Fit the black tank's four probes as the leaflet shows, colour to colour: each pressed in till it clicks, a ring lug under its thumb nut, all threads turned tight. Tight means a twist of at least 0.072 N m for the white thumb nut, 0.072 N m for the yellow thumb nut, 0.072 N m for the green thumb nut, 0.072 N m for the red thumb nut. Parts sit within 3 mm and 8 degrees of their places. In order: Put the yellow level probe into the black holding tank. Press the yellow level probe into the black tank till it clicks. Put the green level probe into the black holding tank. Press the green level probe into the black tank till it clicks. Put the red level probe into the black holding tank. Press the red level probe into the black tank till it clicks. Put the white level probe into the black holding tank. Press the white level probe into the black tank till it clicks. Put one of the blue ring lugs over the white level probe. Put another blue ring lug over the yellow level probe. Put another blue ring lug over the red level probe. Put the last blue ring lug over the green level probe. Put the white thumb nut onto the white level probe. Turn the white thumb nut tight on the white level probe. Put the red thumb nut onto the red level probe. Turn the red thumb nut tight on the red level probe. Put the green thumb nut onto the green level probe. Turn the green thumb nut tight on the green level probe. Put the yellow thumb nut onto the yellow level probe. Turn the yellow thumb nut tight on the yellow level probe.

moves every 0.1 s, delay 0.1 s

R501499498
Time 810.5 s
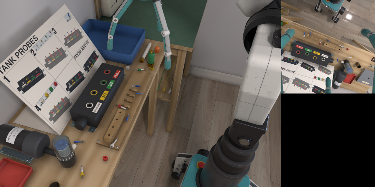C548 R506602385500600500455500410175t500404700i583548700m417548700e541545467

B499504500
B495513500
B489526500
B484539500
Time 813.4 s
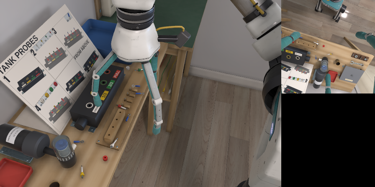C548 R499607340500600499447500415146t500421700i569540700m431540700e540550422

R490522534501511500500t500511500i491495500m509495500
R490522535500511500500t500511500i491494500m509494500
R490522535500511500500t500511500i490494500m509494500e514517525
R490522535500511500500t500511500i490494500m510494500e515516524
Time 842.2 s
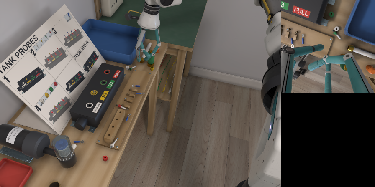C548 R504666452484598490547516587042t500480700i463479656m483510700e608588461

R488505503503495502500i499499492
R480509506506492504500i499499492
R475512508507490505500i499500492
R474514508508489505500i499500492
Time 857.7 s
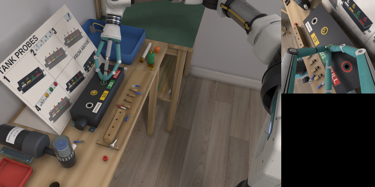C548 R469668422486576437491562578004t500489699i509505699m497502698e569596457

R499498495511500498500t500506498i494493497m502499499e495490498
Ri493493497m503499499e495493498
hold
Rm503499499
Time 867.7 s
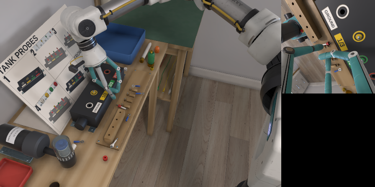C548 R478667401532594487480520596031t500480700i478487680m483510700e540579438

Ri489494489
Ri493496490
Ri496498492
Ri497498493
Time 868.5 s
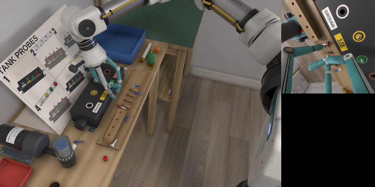C548 R478667401532594487480520596042t500480700i463479657m483510700e540579438

R504520497i500500498
R506531496i500500498e498514502
R507535496e498515502
R506531496i499499498
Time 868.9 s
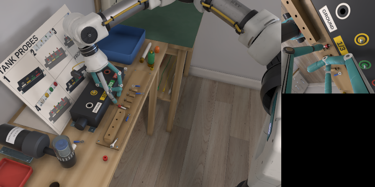C548 R479675401532594487480520596042t500480700i463479654m483510700e540582438

R506524496i499499498
R504516497
R503508498i500500498
Ri500500498
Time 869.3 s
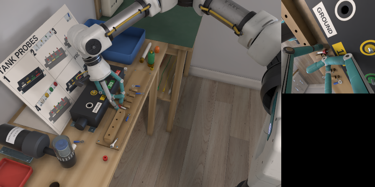C548 R480682400532594487480520596044t500480700i461478651m483510700e540585439

hold
hold
R501500499
R501499499
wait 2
Rt500502500m502498500
hold
Rt500502501
Rt500503501m502499501
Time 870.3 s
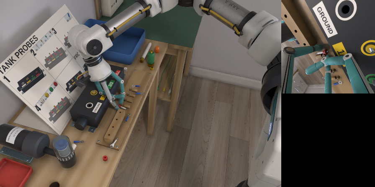C548 R480682400531594487480520596041t500482700i461478649m485509700e540585439

Rt500503500m503499501
Rt500505499m503498500
Rt500505499m504498499
Rm504498499
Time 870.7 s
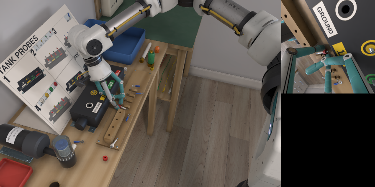C548 R480682400531594487480520596036t500486700i461478649m487507700e540585439

Rt500503499
Rt500504499m504497499
Rt500505499m504496499
Rm504495498
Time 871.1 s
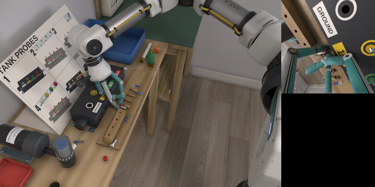C548 R480682400531594487480520596034t500488700i462478649m489507700e540585439

hold
Rm503495498
R500497499
R499492500
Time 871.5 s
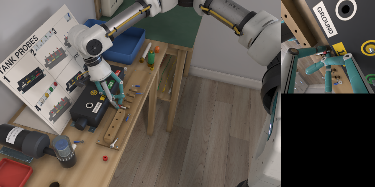C548 R480682400531594487480520596033t500488700i462478649m489507700e540585439

R497485500
R495476501t500501499
R496476500
R497482500
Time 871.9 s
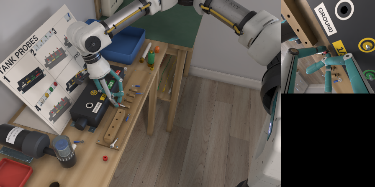C548 R479677400531594487480520596033t500488700i462478650m489507700e540582439

hold
Rt500504499
Rt500505499
hold
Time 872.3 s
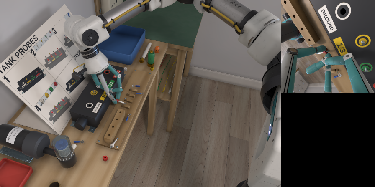C548 R479674401532594487480520596033t500488700i462478650m489506700e540582438

R501497499
R500485502499499501500
R498470506498497502500e508488503
R496457514495494504500e511485505
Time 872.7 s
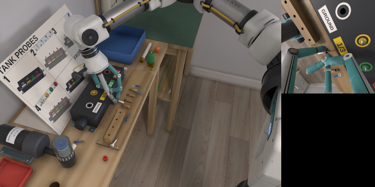C548 R479672401531594487479520596033t500489700i462478650m489507700e541580439

R494454520492489507500
R495463523487482513500
R496475522483475518500
R498486521481471523500
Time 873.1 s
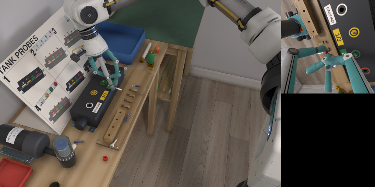C548 R476659407524595481464527589033t500489700i462478650m489507700e549578444

R497492520481469526500
R497496521482469528500e539524526
R496497522484469529500e539525523
R496499523486469531500e537525520
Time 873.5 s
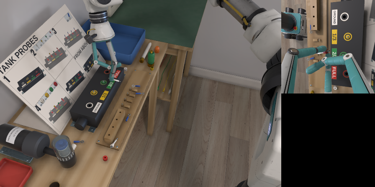C548 R474657413506594466429528564033t500489700i462478650m489507700e562585453

R496500523488470532500e538527518
R496501525490471534500e537527516
R495501526493472535500e533526513
R493502529495474534500
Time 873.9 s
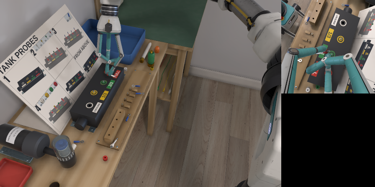C548 R471657420487587452406504534033t500489700i462478650m489507700e574593458

R492503530497477532500
R493505527498483526500
R495506521499488520500
R497505512499493512500
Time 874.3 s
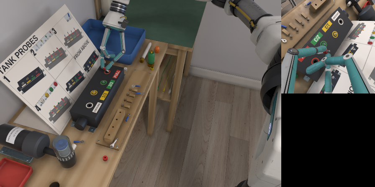C548 R468658429472578444404473510033t500489700i462478650m489507700e580600460

R499502505500496506500
hold
hold
hold
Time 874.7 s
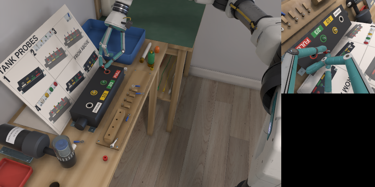C548 R467659432469575442406465506033t500489700i462478650m489507700e581601460

R501504500501499500500
R502509501
R503512502502499500500
R503512503
R504512504
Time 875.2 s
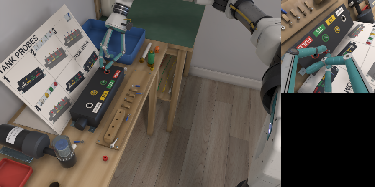C548 R467662433469576442406465504033t500489700i462478650m489507700e581602460

R504512504
R504509505
R505504506
R504500505501500500500
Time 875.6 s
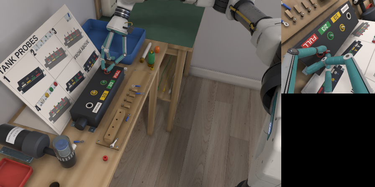C548 R468666435469576443406465504033t500489700i462478650m489507700e582604460

R504499504503500499500
R501500500506499497500e494493499
R500502497510499495500
R498503495511500494500
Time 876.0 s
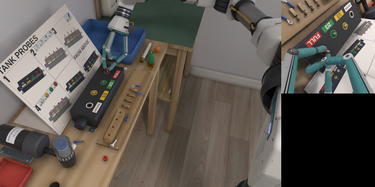C548 R469666436471579445406467503033t500489700i462478650m489507700e581602460

R498502495511500494500
R499501496508500496500
hold
hold
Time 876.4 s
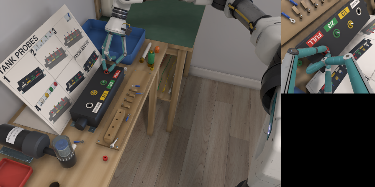C548 R469668436476586454404472499033t500489700i462478650m489507700e578600460

hold
hold
Rt500498499i501501499m498501499
Ri500500498
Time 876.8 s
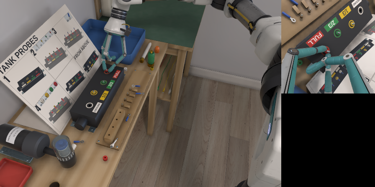C548 R469668436476586455404473499033t500489700i462478650m489507700e578600460

hold
Rt500497500i499499497m497502500
Rt500496501m496502501
Rt500496501m496502501
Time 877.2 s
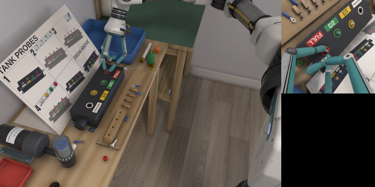C548 R469668436476586455404472499037t500486699i462478647m486508699e578600460

Rt500496501i500500498
Rt500497500i500500498
Rt500497500i500500498
R501499499i500500498
Rt500497500i500500498
Ri500500498
Ri500500498
Ri500500498
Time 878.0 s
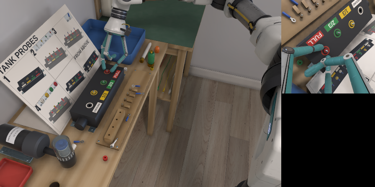C548 R469668436476586455404472499044t500480699i461478641m483510700e578600460

R501496499t500499501i500500498e498496498
R501492498i500500498
R500488498502500499500t500500501i500500498
R500489497506500497500i500500498
R498490497511500494500i500500498
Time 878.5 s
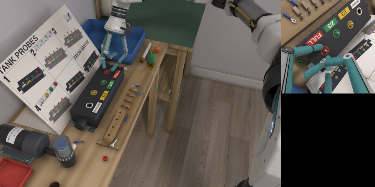C548 R469666436476587456404473498044t500479700i461477639m483510700e578598459

R498489495515500492500i500500498
R497486493519500490500t500500499i500500498
R498486493522500489500i500500498
R497486493522500489500i500500498e468477487
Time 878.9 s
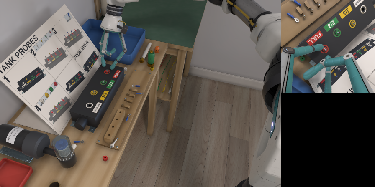C548 R469663436485594471402482495044t500480700i461477636m483510700e571592457

R498488493521500489500i500500498
R498489495519500490500i500500498
R499491496515500492500i500500498
R499493497511500495500i500500498
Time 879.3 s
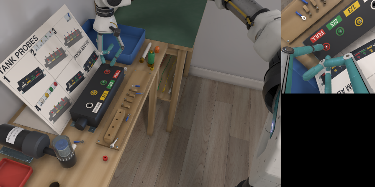C548 R469660436497600493400496492044t500480699i461477634m483510700e562586453

Ri500500498
Ri500500498
Ri500500498
Ri500500498
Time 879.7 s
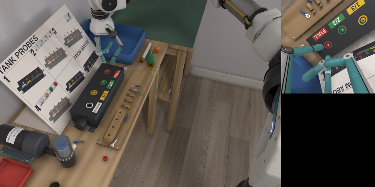C548 R469659436500600500400500492044t500480699i461478631m483510700e560585452

Ri500500498
Rt500502501i513508533m501499500
Rt500502500i549528566
Ri547527559
Ri537521531
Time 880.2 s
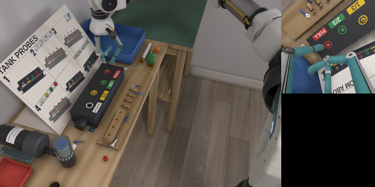C548 R469659436500600500400500492021t500481700i488493681m484509700e560585452

Ri517510510
hold
hold
R500505498
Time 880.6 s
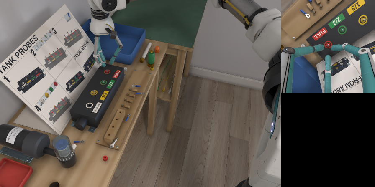C548 R469659436500600500400500492023t500482699i515509700m484509700e560585452

R500511498
R500517498
R501518499
R501518499
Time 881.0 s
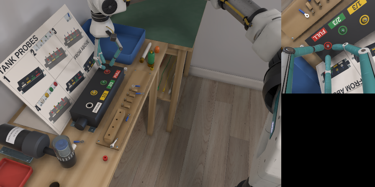C548 R469663436500600500400500492024t500482699i516509700m484509700e560587452

R501517499500501500500
R500512498
hold
hold
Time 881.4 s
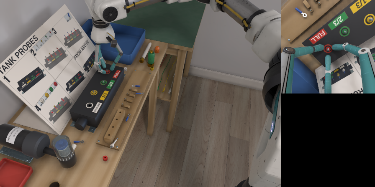C548 R469668436500600500400500493024t500482699i516509700m484509700e559589452

hold
R501499499
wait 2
Rt500502500i497498500m503499500
Rt500504500i495497500m505498500
Rt500504500m505498500
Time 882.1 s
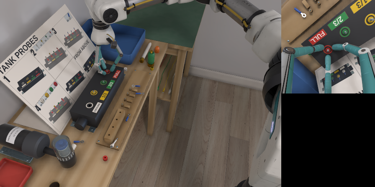C548 R469669436500600500400500493021t500483699i514508700m485508700e560589452

Rt500504500i495497500m505497500
Rt500504500i495497500m504497500
Rt500504500i495497500m504497500
Rt500504501i495497500m505497500
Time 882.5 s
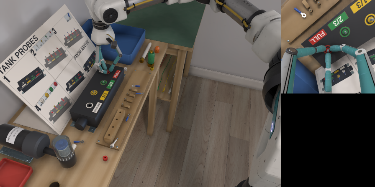C548 R469669436500600500400500493008t500488699i508504700m491505700e560589452

Rt500504501i495497500m505497500
Rt500505500i499500499m505497499
Rt500507499m502499499
Rt500506497i491495496m508495496
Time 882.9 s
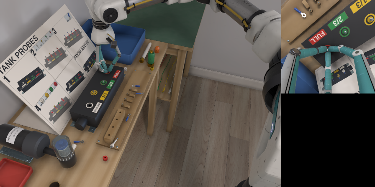C548 R469668436500600500400500493002t500492700i506504700m494504700e560589452

Rt500510495i484490493m514491493
Rt500513494i479487491m519488491
Ri480489491
R501500499m520489491
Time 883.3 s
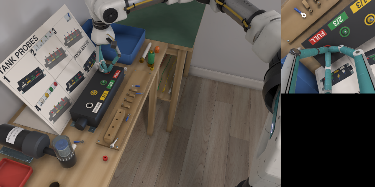C548 R469669436500600500400500493000t500494699i505503700m494503700e560589452

Rm519490491
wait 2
R501503499
R501505499
R501507499
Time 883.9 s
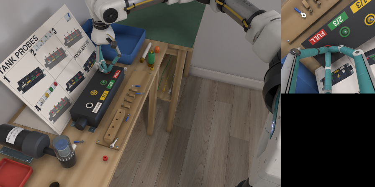C548 R469669436500600500400500493000t500494699i505503700m494503700e560590452

R501508499
R501508499
hold
R501505499
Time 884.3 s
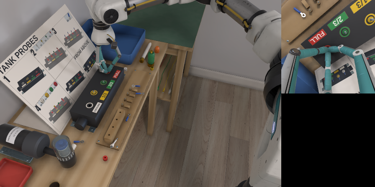C548 R469669436499600500400499493000t500494699i505503699m494503699e560590452

R501502499
R501499499
R501496499e498495499
Re498495499
